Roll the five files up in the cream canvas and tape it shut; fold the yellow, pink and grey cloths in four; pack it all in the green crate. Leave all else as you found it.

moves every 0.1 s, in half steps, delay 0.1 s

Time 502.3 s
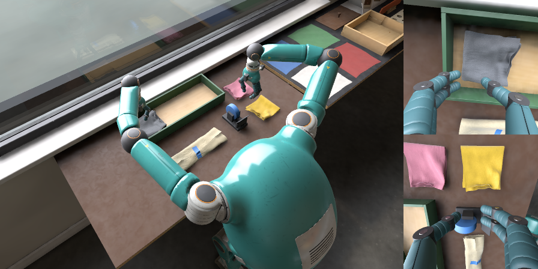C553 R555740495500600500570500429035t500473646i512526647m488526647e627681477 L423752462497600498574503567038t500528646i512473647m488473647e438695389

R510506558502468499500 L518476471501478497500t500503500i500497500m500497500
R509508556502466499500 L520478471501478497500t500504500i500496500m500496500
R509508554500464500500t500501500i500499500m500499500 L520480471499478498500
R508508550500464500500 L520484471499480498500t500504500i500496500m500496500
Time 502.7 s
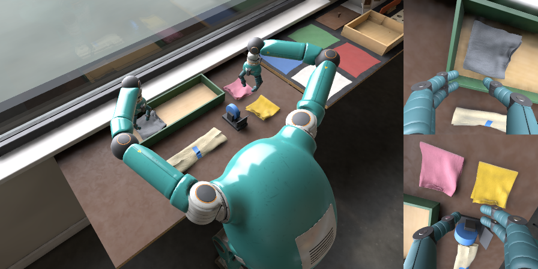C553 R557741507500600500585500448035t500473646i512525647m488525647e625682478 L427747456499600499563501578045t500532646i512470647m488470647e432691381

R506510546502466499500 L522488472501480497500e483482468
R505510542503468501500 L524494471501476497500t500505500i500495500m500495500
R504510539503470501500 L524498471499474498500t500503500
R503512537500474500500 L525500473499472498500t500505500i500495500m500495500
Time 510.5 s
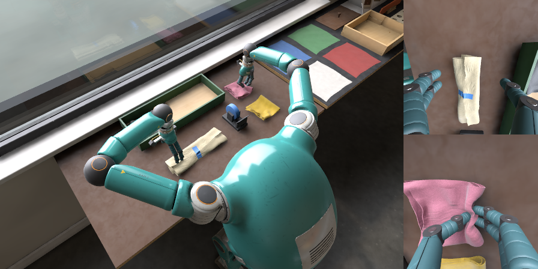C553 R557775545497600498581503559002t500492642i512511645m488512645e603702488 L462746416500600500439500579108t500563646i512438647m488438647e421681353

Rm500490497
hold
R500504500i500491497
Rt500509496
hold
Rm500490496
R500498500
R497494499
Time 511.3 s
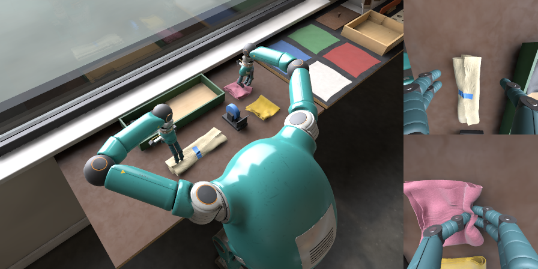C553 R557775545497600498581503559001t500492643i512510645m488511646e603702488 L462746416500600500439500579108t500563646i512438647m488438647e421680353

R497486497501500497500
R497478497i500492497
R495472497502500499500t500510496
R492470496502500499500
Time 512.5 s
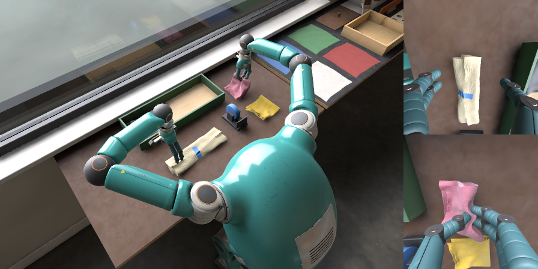C553 R552759541500600500581501559000t500493644i512508645m488507645e604695487 L462746416500600500439500579108t500563646i512438647m488438647e421680353

R486474490t500511495
R486476490499500498500
R486480490i500490496
R489486493
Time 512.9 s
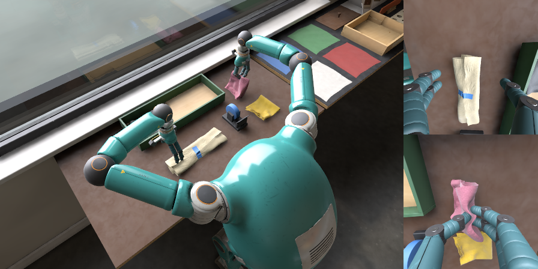C553 R549753539500600500581500559000t500493644i512508646m488507645e603693487 L462746416500600500439500579108t500563646i512438647m488438647e421680353

R494492496m500491496
hold
hold
hold
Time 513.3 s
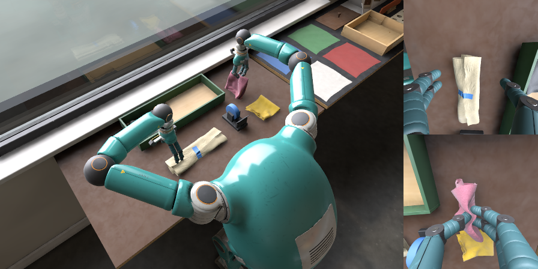C553 R547751538500600500581500559000t500493644i512508646m488507645e602692487 L462746416500600500439500579108t500563646i512438647m488438647e421680353

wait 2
R497486499
R495474497
R491462497
R487454494
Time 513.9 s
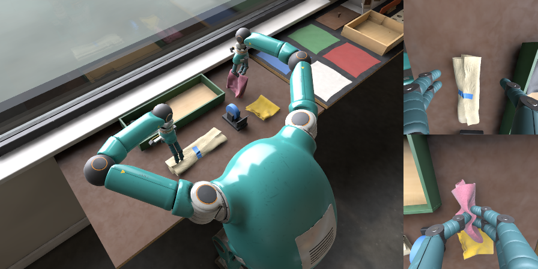C553 R547748537500600500581500559000t500493644i512508646m488507645e602691487 L462746416500600500439500579108t500563646i512438647m488438647e421680353

R480448492502498499500
R476450491
R472450490498498501500
R467452489
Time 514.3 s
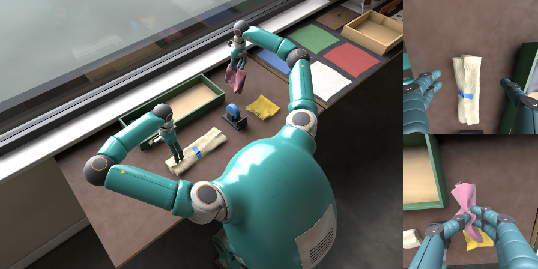C553 R543737536500600500580499560000t500493644i512508646m488507645e599687487 L462746416500600500439500579108t500563646i512438647m488438647e421680353

R460456487499498503500
R456458487499498503500
R453468486497498503500
R451480484
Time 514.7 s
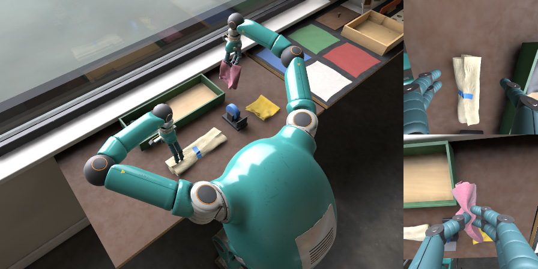C553 R534727533499600499579502561000t500493644i512508646m488507645e591684487 L462746416500600500439500579108t500563646i512438647m488438647e421680353

R449490485499500503500
R447494485497500505500
R446496484497500505500
R444498482497500505500
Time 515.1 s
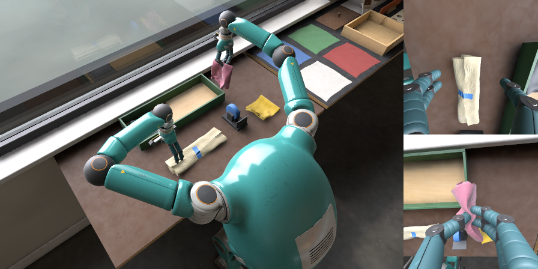C553 R523724530496600497579505561000t500493644i512508646m488507645e582683487 L462746416500600500439500579108t500563646i512438647m488438647e421680353

R443500480497500503500
R443500480497500503500
R441498481497498505500
R441498479497498505500
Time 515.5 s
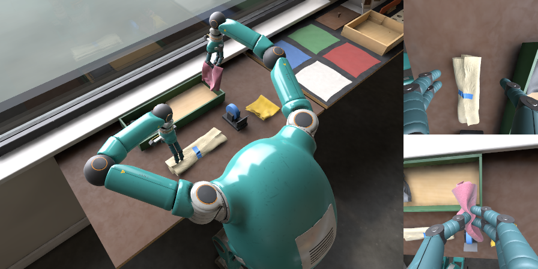C553 R511724526494600494579508561000t500493644i512507646m488507645e572683485 L462746416500600500439500579108t500563646i512438647m488438647e421680353

R444500476497500503500
R445500473497500503500
R447498473497500505500
R449498472497500505500
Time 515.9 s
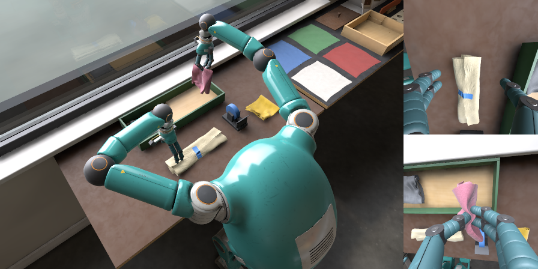C553 R498724521491599492578512561000t500493644i512507646m488507645e561684482 L462746416500600500439500579108t500563646i512438647m488438647e421680353

R452500469497500505500
R452502467496500506500
R452504469494500506500
R452504467496500506500
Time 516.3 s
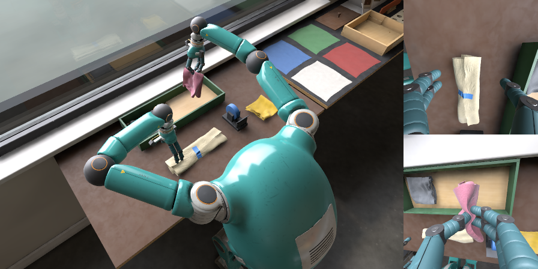C553 R487724514487599489577517561000t500493644i512507646m488507645e554684479 L462746416500600500439500579108t500563646i512438647m488438647e421680353

R453504465496500508500
R455502464494500508500
R458504467494500506500
R461504470496500506500
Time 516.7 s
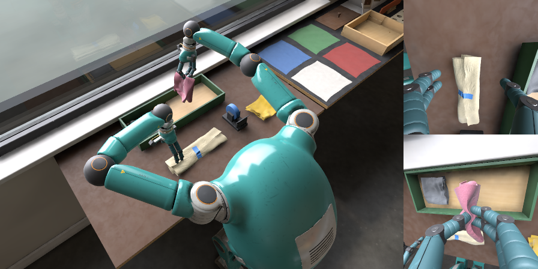C553 R476724507482597486576523560000t500493644i512507646m488507645e548685476 L462746416500600500439500579108t500563646i512438647m488438647e421680353

R469504474
R479502479499500503500
R488500489
hold
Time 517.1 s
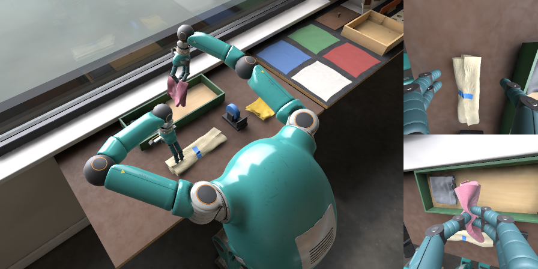C553 R469725501479596483576527560000t500493644i512507646m488507645e544686474 L462746416500600500439500579108t500563646i512438647m488438647e421680353

hold
hold
hold
hold
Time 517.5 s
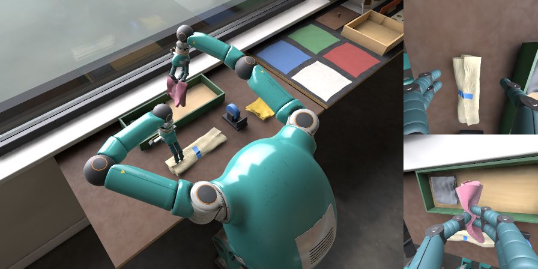C553 R468725501479596483576527560000t500493644i512507646m488507645e543686473 L462746416500600500439500579108t500563646i512438647m488438647e421680353

hold
hold
hold
hold
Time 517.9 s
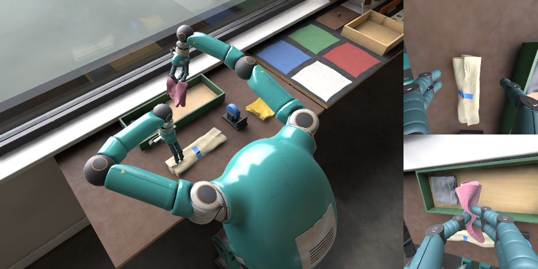C553 R468725501479596483576527560000t500493644i512507646m488507645e543686473 L462746416500600500439500579108t500563646i512438647m488438647e421680353

hold
hold
hold
hold
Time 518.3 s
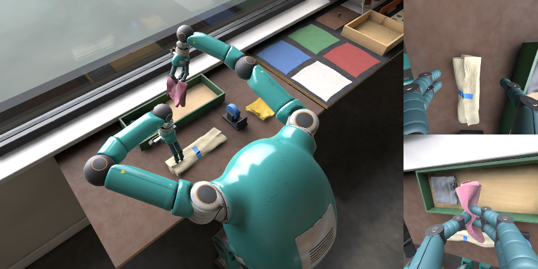C553 R468725501479596483576527560000t500493644i512507646m488507645e543686473 L462746416500600500439500579108t500563646i512438647m488438647e421680353

hold
hold
hold
R492504494497500503500
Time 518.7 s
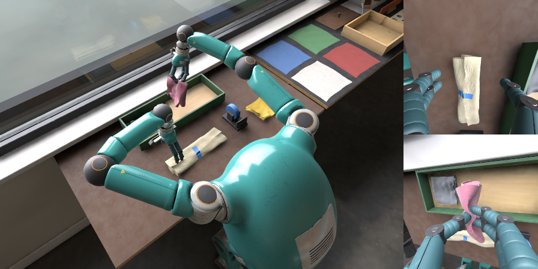C553 R468725501479596483576527560000t500493644i512507646m488507645e543686473 L462746416500600500439500579108t500563646i512438647m488438647e421680353

R479506486496500506500
R468510479492500509500
R460514475491500511500
R459518475489500512500
